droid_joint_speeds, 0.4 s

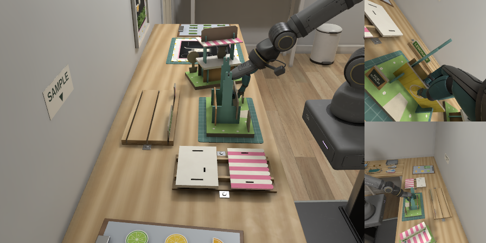R joints 34 -9 34 135 -4 13 5, 438 0 906, 4 -10 -99, 100 -3 4, 0, tips 13 33 105, 17 45 105, 4 45 105. Torso joints 467. Base. Camera 609 879 1385, 0 -84 -55, -100 1 -1

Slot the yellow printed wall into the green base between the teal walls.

[0.15, 0.08, 0.16, 0.04, -0.19, -0.11, 0.18, 1.00, 0.000, 0.000, 0.000, 0.000, 0.000, 0.000, 0.000, 0.000, 0.000, 0.000, 0.000, 0.000, 0.000]
